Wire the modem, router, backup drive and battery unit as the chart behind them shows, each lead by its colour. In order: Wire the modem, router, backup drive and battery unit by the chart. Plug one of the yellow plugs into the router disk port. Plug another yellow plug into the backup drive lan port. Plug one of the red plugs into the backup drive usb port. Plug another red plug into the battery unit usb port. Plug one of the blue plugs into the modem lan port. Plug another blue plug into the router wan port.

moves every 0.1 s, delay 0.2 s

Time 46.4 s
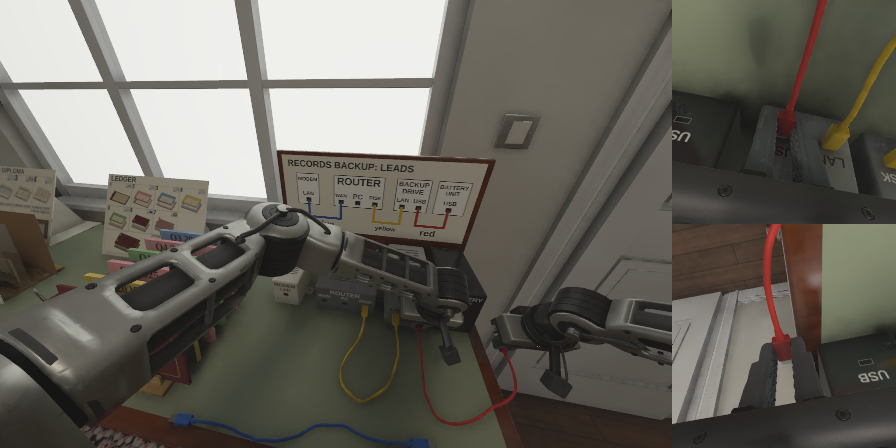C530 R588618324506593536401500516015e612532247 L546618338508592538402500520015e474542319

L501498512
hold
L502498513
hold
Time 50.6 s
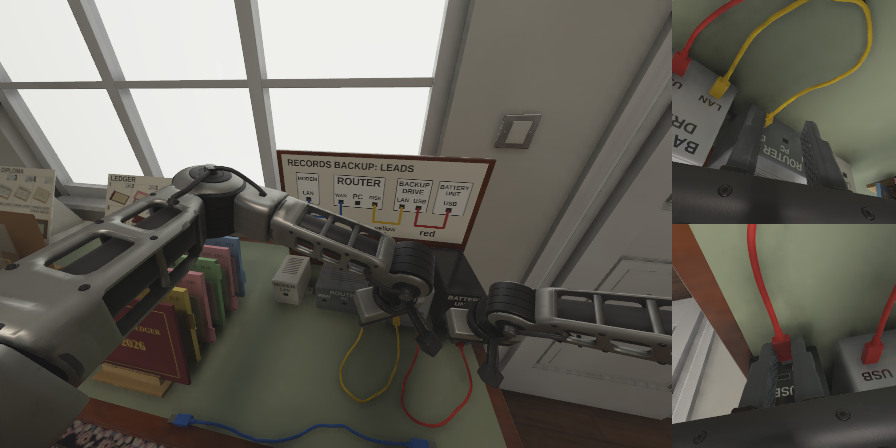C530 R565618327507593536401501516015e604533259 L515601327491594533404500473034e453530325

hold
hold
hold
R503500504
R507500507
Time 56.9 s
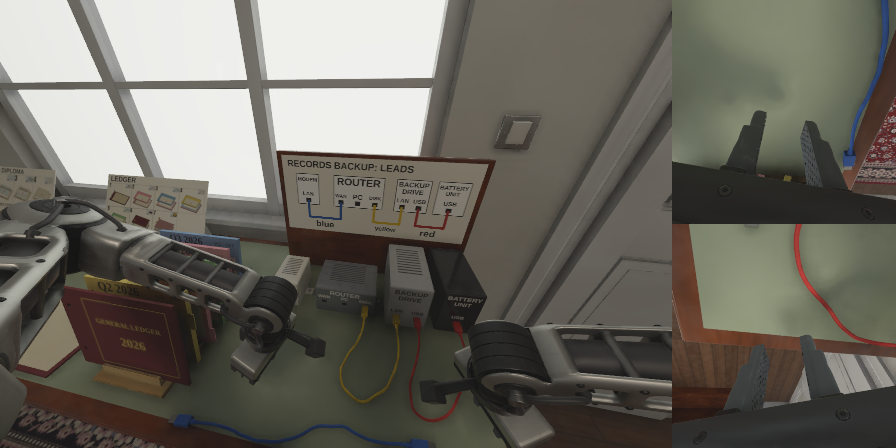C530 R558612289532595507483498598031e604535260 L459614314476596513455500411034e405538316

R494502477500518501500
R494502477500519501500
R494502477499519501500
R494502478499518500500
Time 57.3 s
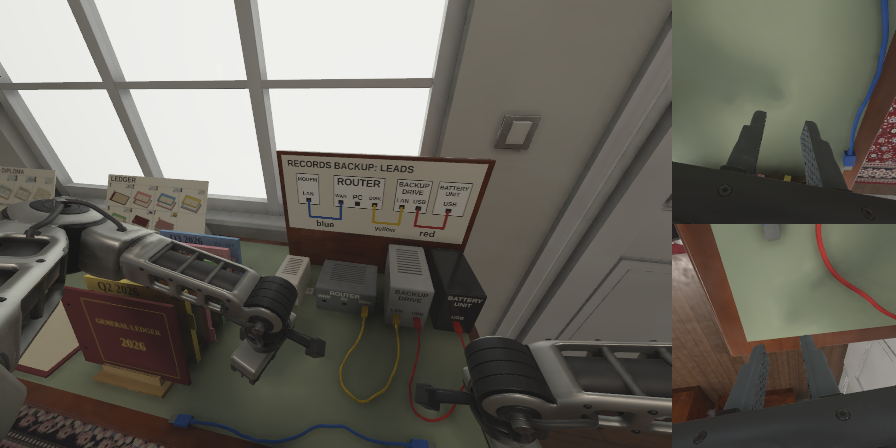C530 R555613279531595498511499599031e603538260 L459614314476596513455500411034e405538316

R494502478499517500500
R495502481500515501500
R496502485500512501500
R497501491500508500500
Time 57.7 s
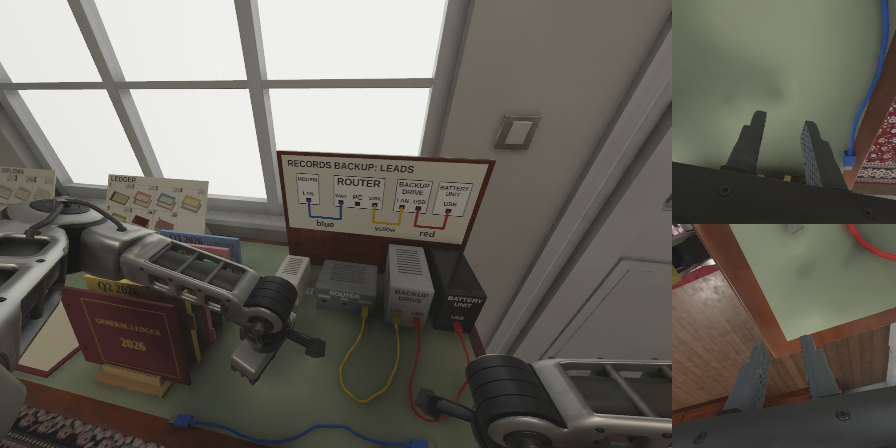C530 R553614270529595489537500593031e604542259 L459614314476596513455500411034e405538316

R498500496
hold
hold
hold
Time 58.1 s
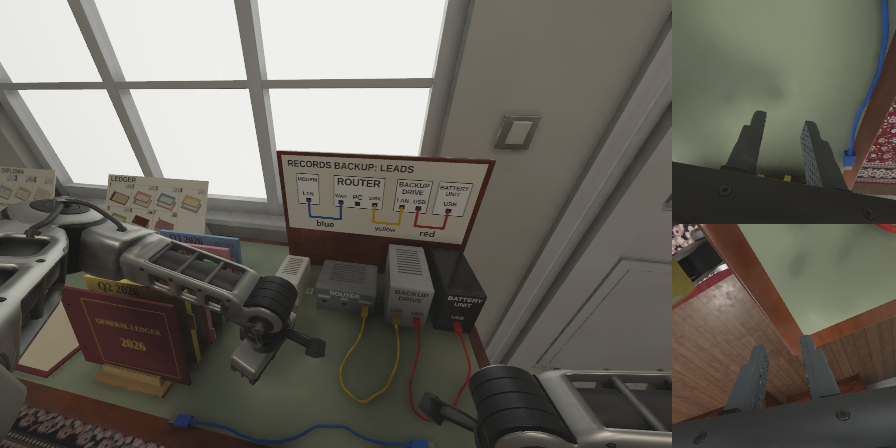C530 R551614266527595486546500589031e604543258 L459614314476596513455500411034e405538316

B500500504
B500500516
R500500500 B500500533
L499500500 B500500548
B500500559
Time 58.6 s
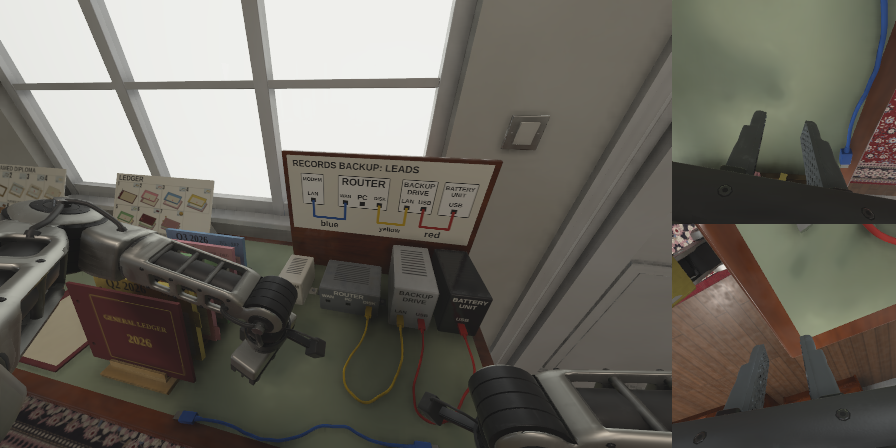C530 R551614266527595486546500589031e604543256 L459614314476596513455500411034e406538317

L499500500 B500500566
R500500501 B500500567
B500500563
B500500554
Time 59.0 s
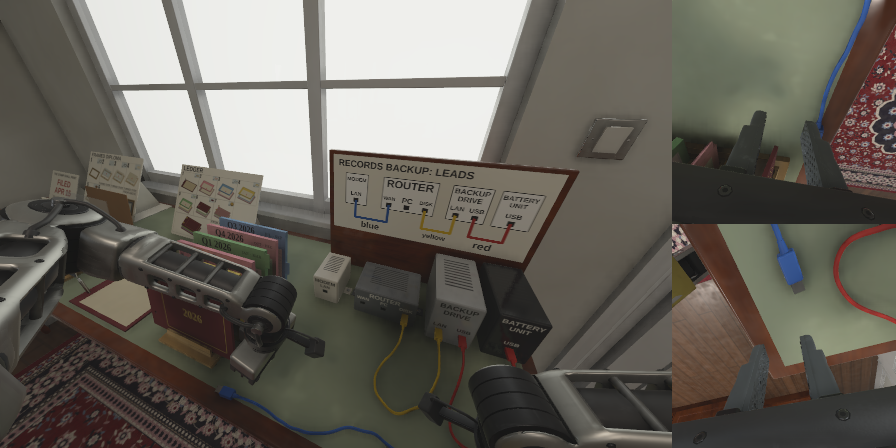C530 R551614266527595486546500589031e605543255 L459614314476596513455500411034e407538318

B500500542
R500500499 B500500526
hold
L501500500
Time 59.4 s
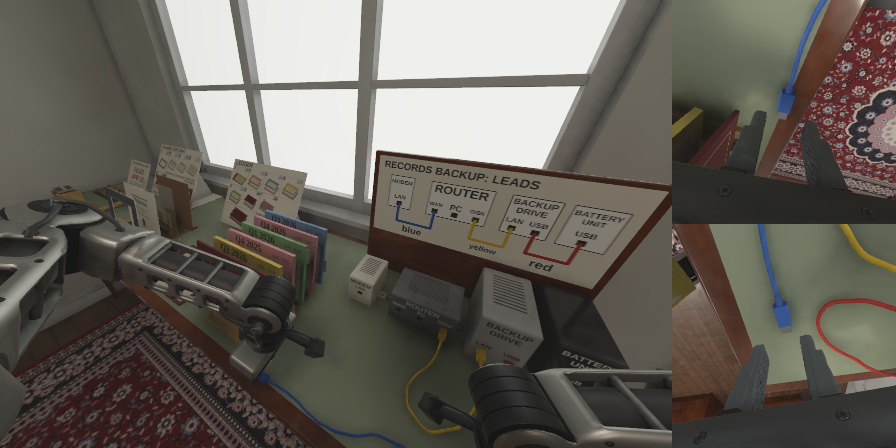C530 R551614267527595486546500589031e605543257 L459614314476596513455500411034e406538316

hold
hold
L500500500
hold
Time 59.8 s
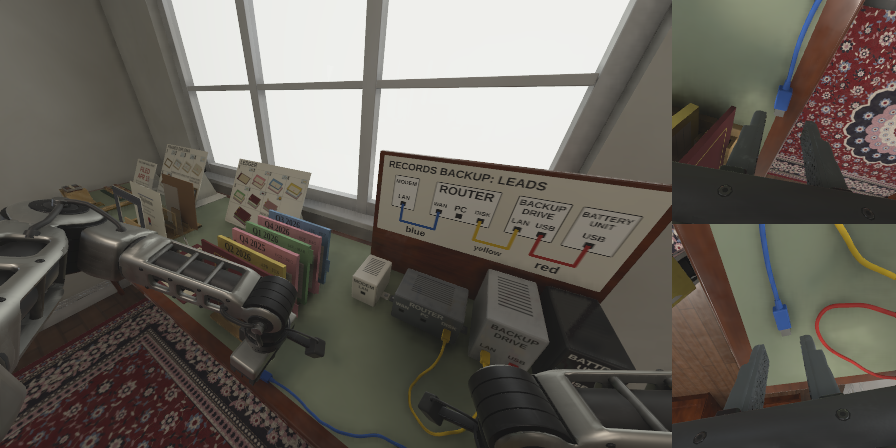C530 R551614266527595486546500589031e604543258 L459614314476596513455500411034e405538316

hold
R500507500 L499507501
R501515500500500500496 L498514502500501500497
R501520500 L498520503
R501521501500499500500 L498521503500501500500
R501519500 L498519502500501500500
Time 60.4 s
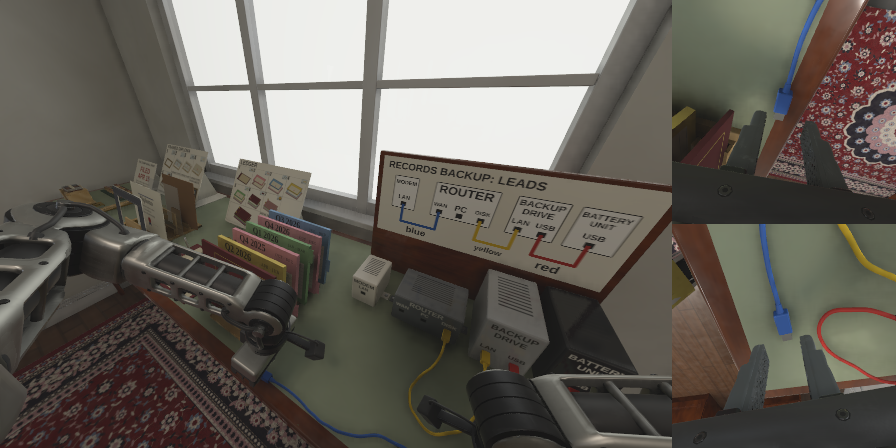C530 R551617266527595486546500589027e604545258 L459617314476596513455500411033e405539316

R501515500 L499514501500501500500
R500510500 L500510500
R500507500 L500507500
R500504500 L500504500
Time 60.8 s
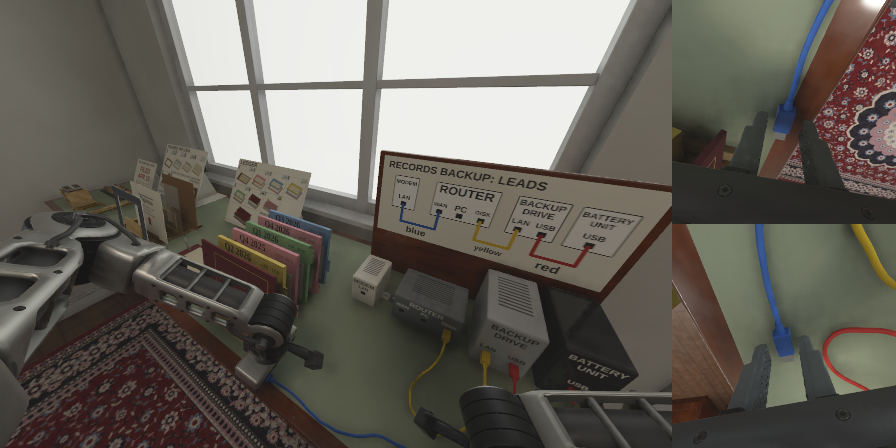C530 R552625266528595486545500589027e603550258 L458625315476596513453500412031e406543316

hold
L500500500
R500499500500500500473 L500500500500500500469
hold
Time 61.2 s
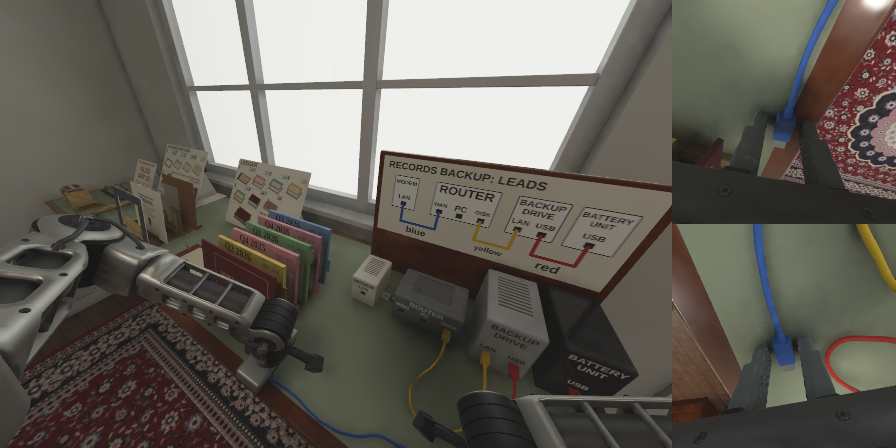C530 R552627266528595486545500589027e603551258 L458627315476596513453500412031e407544316

hold
hold
hold
hold
R498494501 L502494499
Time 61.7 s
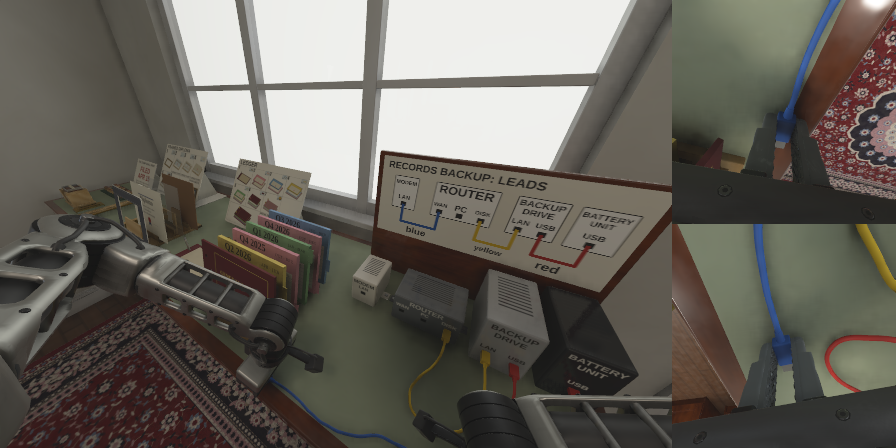C530 R552627266528595486545500589015e603551258 L458627315476596513453500412015e407544316

R495487503 L505487498
R494479503 L506479497
R494475503 L506474498500501500500
R496474505500498500500 L506473501500503500500
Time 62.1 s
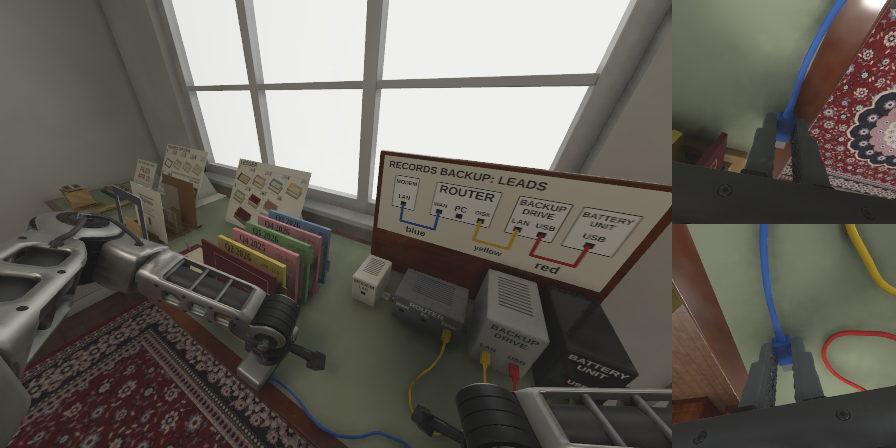C530 R551623267528595486545500589015e602549258 L459624315476596513453500412015e407543316

R498477509500495500500 L508477504500506500500
R499485514500491500500 L511485508500510500500
R498492518500487500500 L514492512500514500500e511492506
R498497522500485499500 L516496515500517500500e514492507
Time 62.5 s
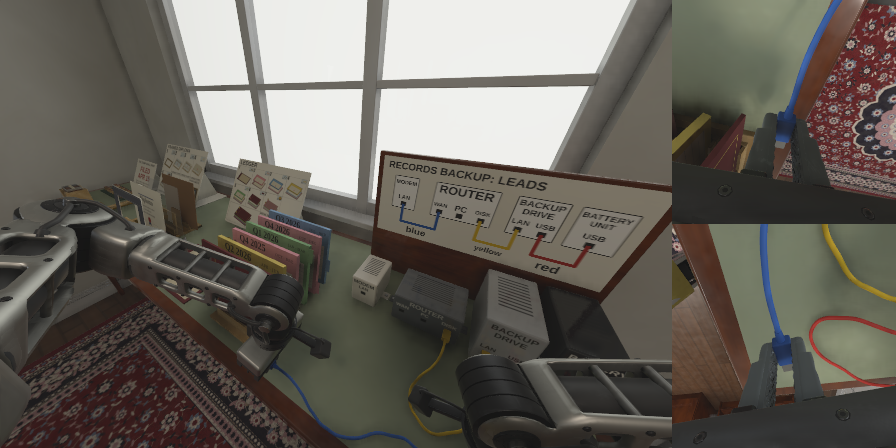C530 R549613270528595488540500592015e602544260 L463613316477596515447500415015e407538317

R498499524500484499500e491492510 L518499516500518500500
R498500524500484500500 L519500516500518500500
R498500525500484500500 L519500516500519500500
R498501525500483500500 L519500515501519500500
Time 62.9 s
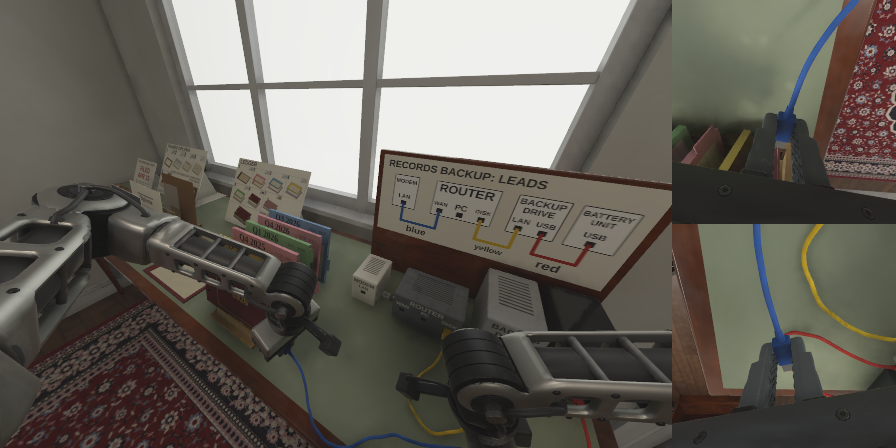C530 R549611280531595494518500598015e599541264 L470611322481596520428500431015e412535319

R497500524500483500500 L519500516501519499500
R497500524501484500500 L519500516500519500500
R498499525501484500500 L519500516500519500500
R498499524500484500500 L519500515500519500500
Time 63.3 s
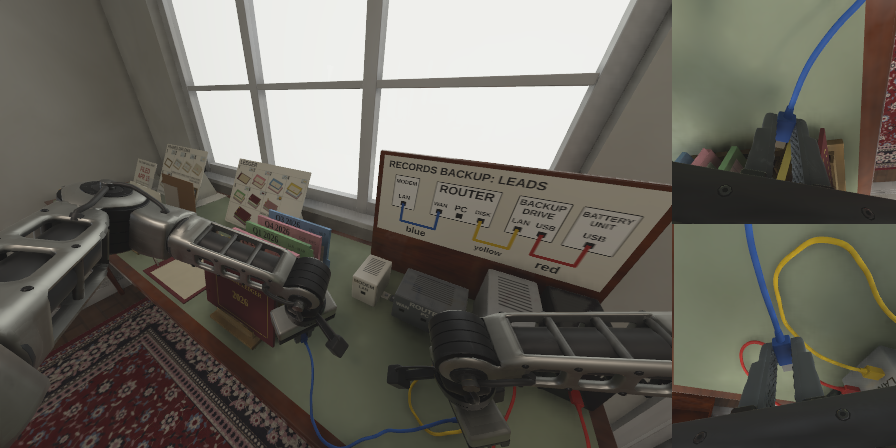C530 R548612291532595502493500600015e596538267 L479612328488596525411500455015e418534322

R497500524500483500500 L519500515500518499500
R497500524500483500500 L519500515500518499500
R497500524500484500500 L519500515500519500500
R497500524500484501500 L519499515501519500500
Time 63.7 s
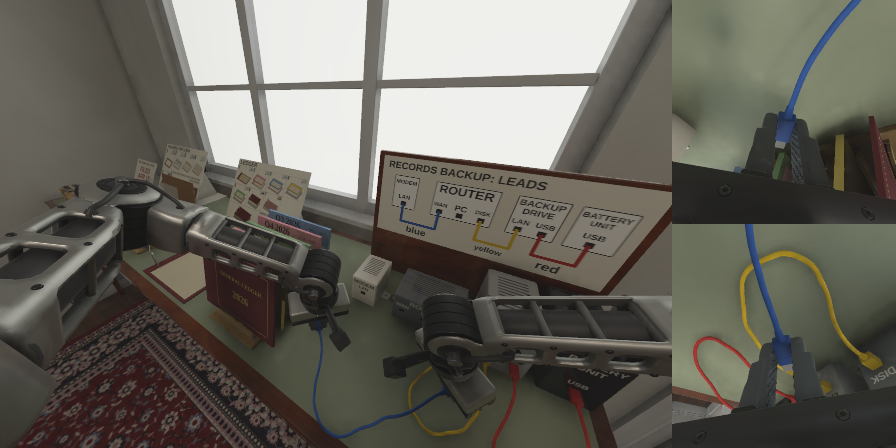C530 R547612301530595510468500595015e594537269 L487612335495596527402500481015e422533323

R497500524501483500500 L519499515501519500500
R497499525501483500500 L519500514500519500500
R497500524500484500500 L519500514500518500500
R497500524500484500500 L519500515500518499500
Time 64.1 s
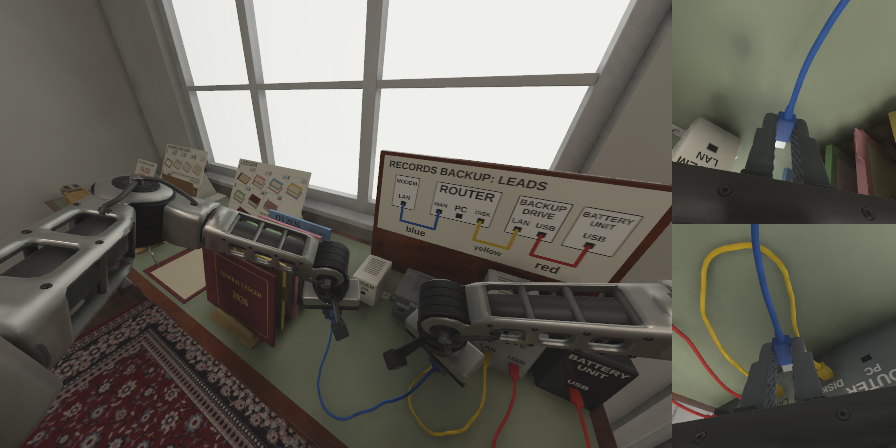C530 R546612312527595517446500584015e592536271 L496611341503596528401500510015e426533324

R496500523500484500500 L519500515500519499500
R496501523500484500500 L519501514500519500500
R497503521500485500500 L517503512500517500500
R498508517500488500500 L513507510500513500500
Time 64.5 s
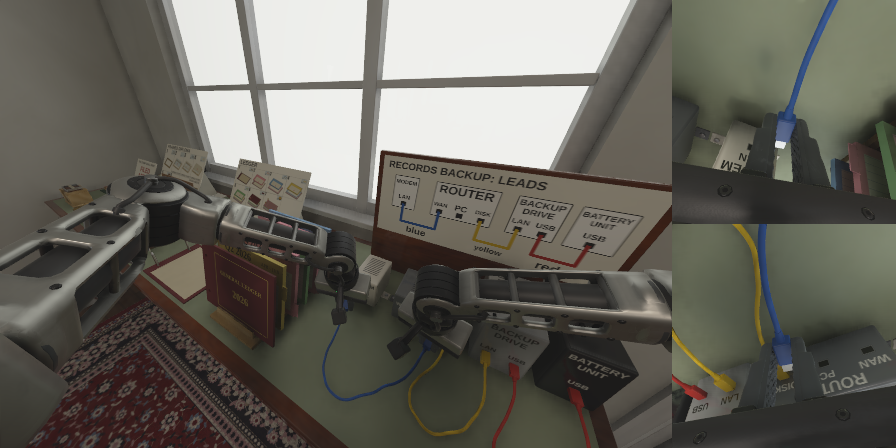C530 R545612322522595523427500568015e590535272 L504612347511596526407501538015e430533325

R498512512500491500500 L509512508501510500500
R499515507 L506515504501506500500
R500515503501498500500 L502515501
R500509500 L500509500
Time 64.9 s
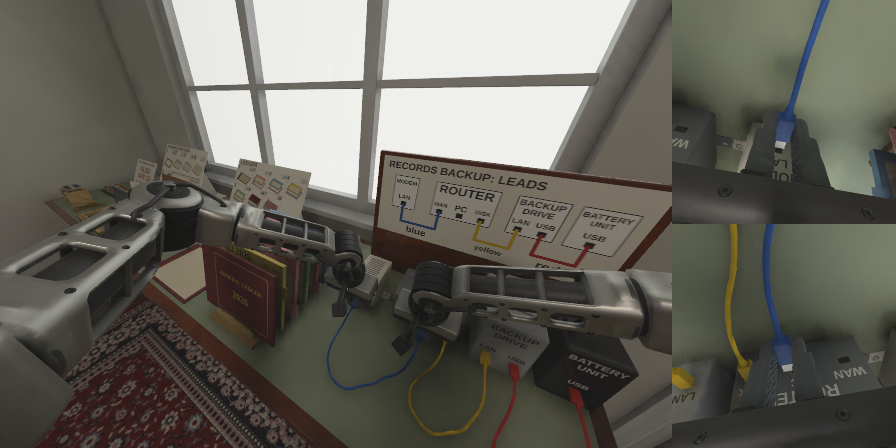C530 R544615329518595526417501556015e588537274 L510616351515596524416500554015e435536325

hold
L500500500
R500500500
L501500501
L501500504
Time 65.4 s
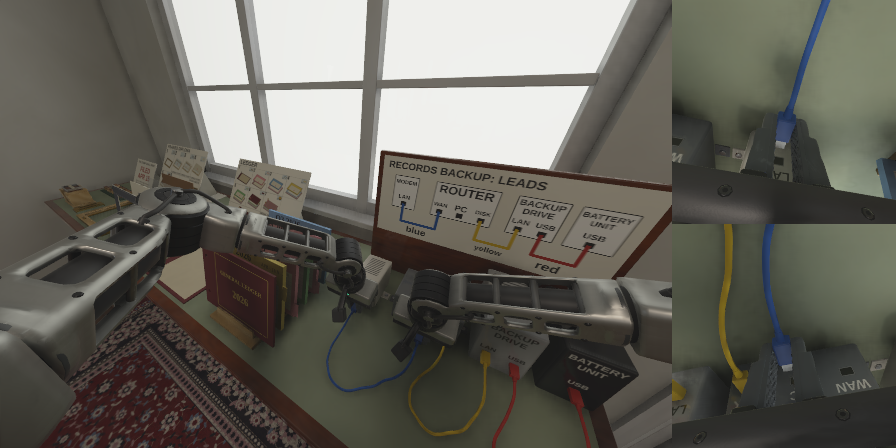C530 R544619329518595527416500555015e587539274 L510619351516596524416500555015e436538325

L502500508
L503500511
L504500511
L504500508
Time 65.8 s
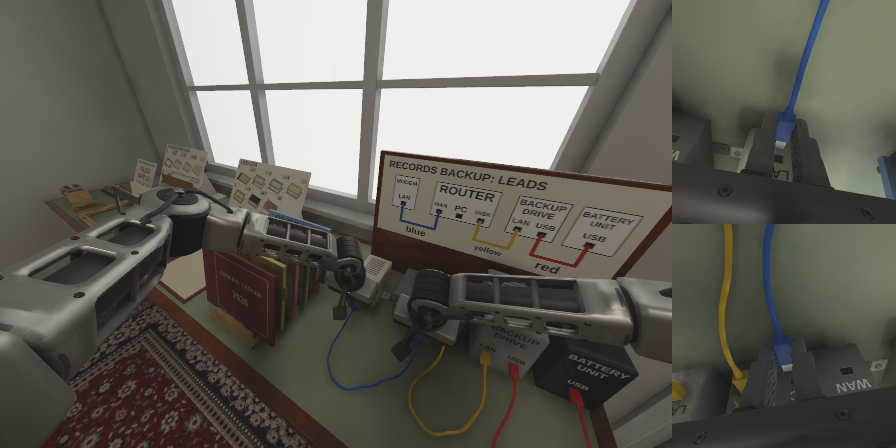C530 R544619329518595527416500555015e587539274 L510619353516596524416500554015e437538325

L503500505
hold
L500500501
L500500501499500500500
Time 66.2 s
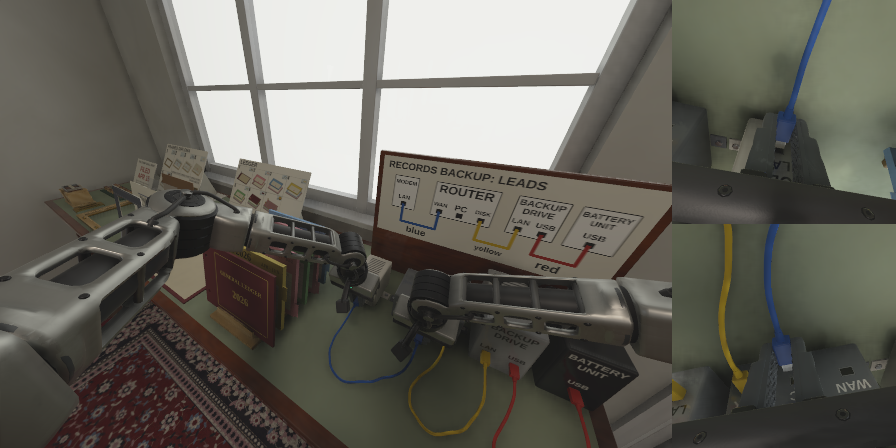C530 R544619329518595527416500555015e587539274 L512619357516596524416500555015e439539326

hold
hold
L501499500
L503499503501501500500
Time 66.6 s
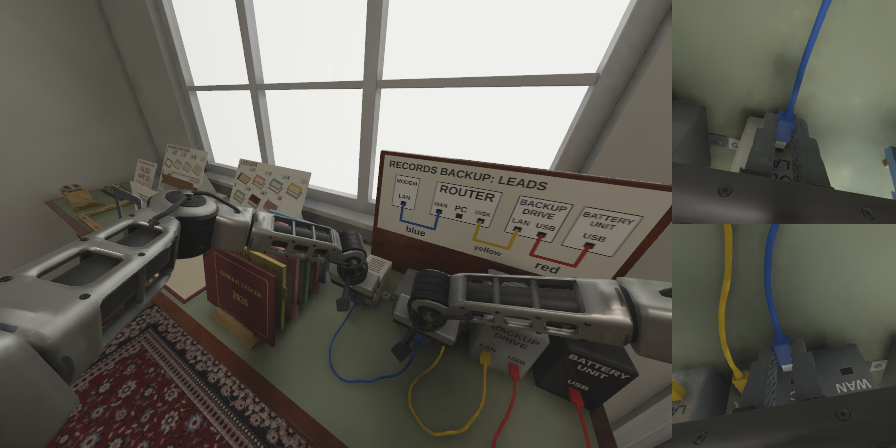C530 R544619329518595527416500555015e587539274 L512619357516596523416501554015e439539325

L505499508
L505499510
L506499510
L506499509
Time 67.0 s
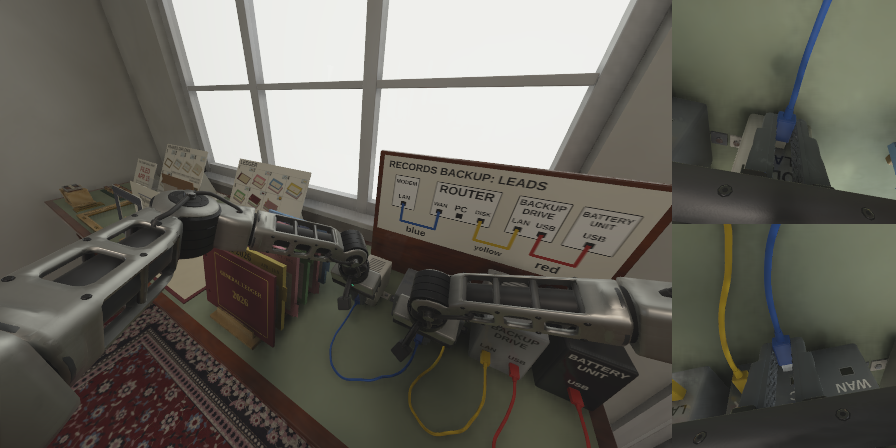C530 R544619329518595527416500555015e587539274 L513619359516596524417500555015e441539326

L506499509
R500501501 L505499509
L504499507
L505499508
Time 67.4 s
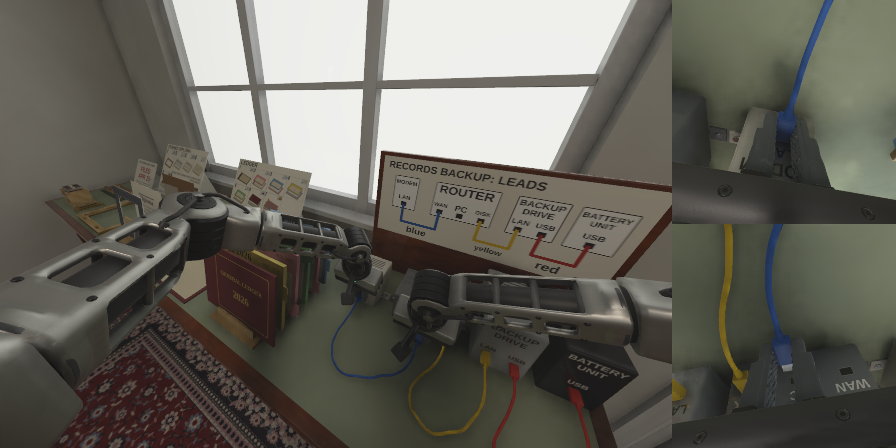C530 R544619330518595527416500555015e587539274 L515619361515596523417500555015e443540326

hold
L506499509
hold
hold
L503499504
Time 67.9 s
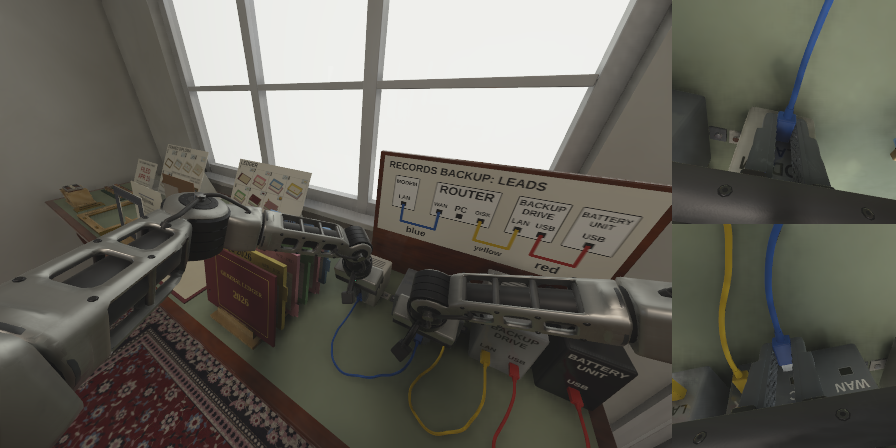C530 R544619330518595527416500555015e587539274 L515619361514597522417500555015e444540326

L500499500
L500499499
hold
hold
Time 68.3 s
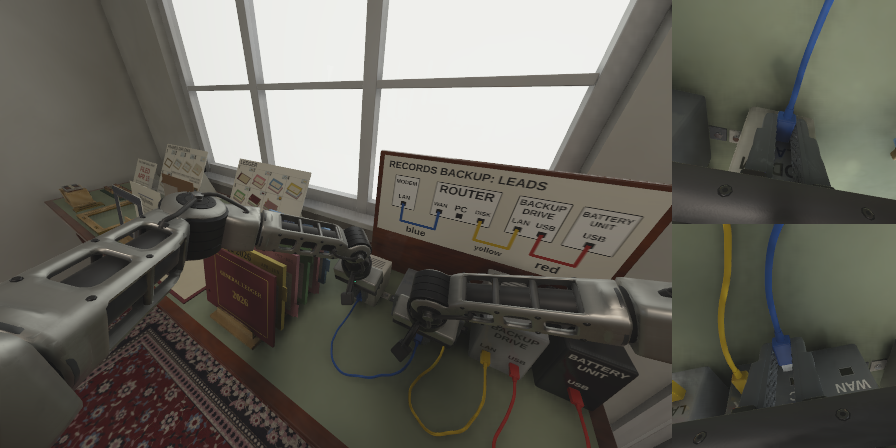C530 R544619329518595527416500555015e587539274 L514619360515596523417500555015e442540325

L500499499
hold
hold
L500500500
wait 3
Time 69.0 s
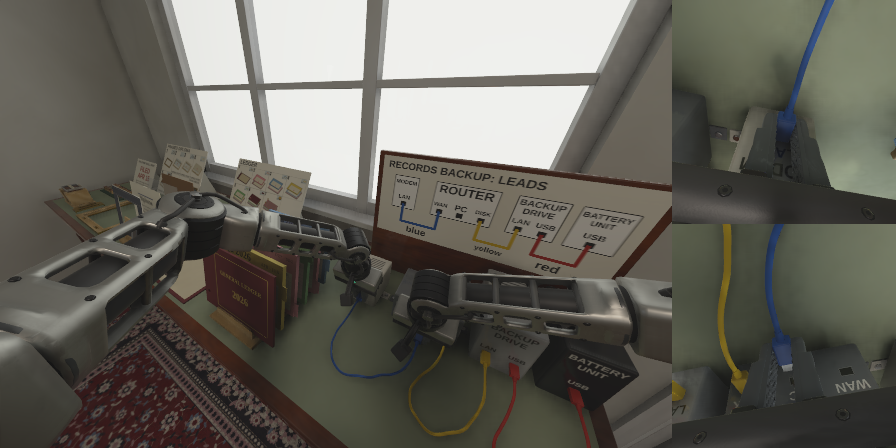C530 R544619329518595527416500555015e587539274 L514619360516596524417500555015e442540325

L500500500500500500513
hold
hold
hold
L499497499
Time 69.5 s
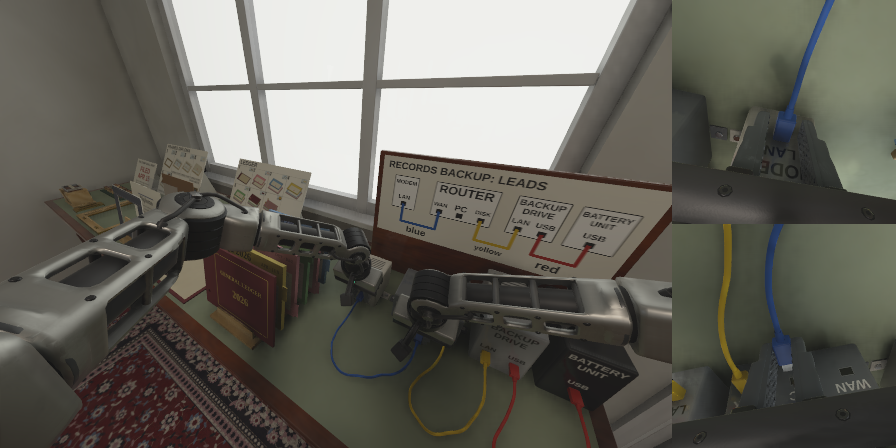C530 R544619330518595527416500555015e587539274 L514619360516596524417500555028e442540326

L498490497
L496481495
L493474493
R497500502 L490469493
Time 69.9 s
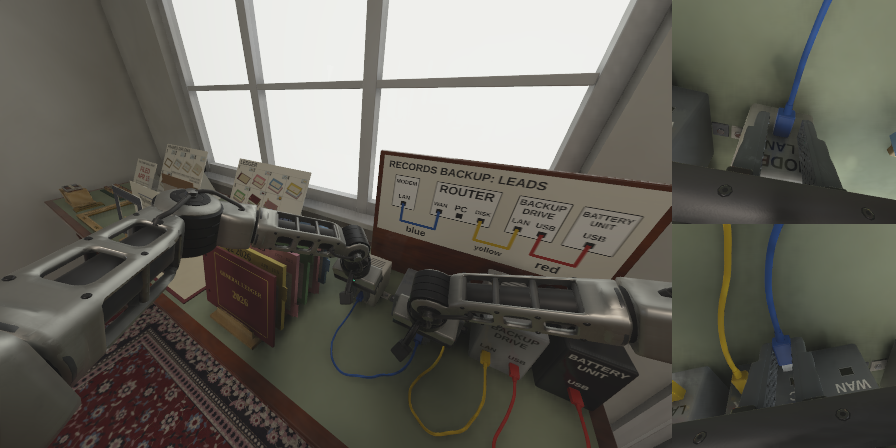C530 R544619329518595527416500555015e587539274 L514616360516596524417500555028e441539326

R491500505 L486465492
R483500509499500501500 L481461492
R476499514 L477459492
R474499516 L476458493
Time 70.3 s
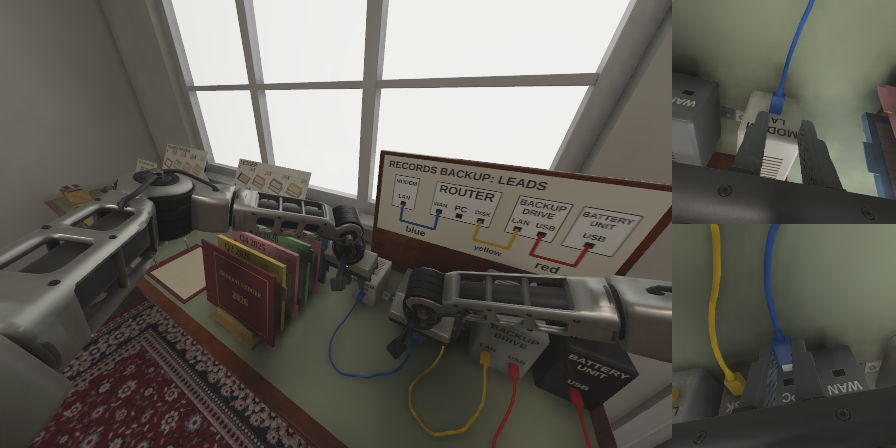C530 R541619331518595527416500555015e585540275 L508602356516596524417500555028e434531325

R476500514 L477459493
R482500510 L480463493
R491499505 L483470494
L488479496
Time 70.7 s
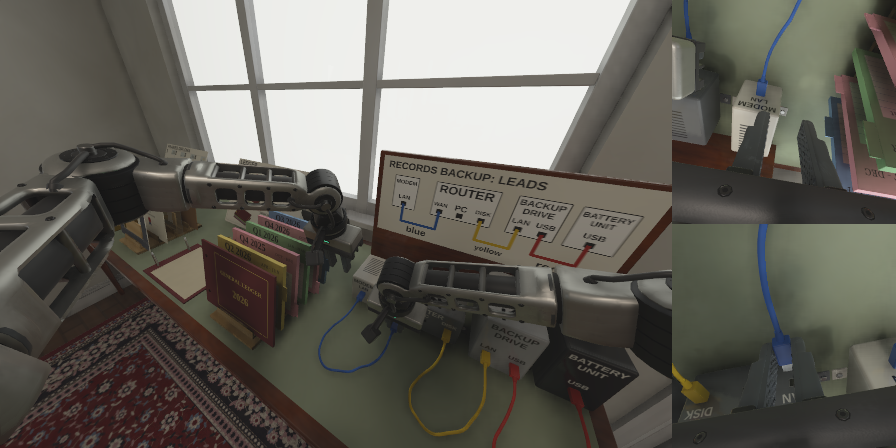C530 R531619337517595526416500555015e575541280 L498584353516596524417500555028e422523322

L495490498
L499498500
hold
hold
